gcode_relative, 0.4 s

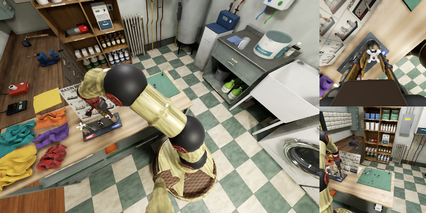R 509 397 131, 0 0 -100, -64 -77 0, 39. Base. Camera 39 171 860, 46 -19 -87, -38 -93 1

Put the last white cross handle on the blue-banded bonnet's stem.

G91 G1 X0.0 Y0.5 Z-0.2 A0.0 B0.0 C0.0 S51.2
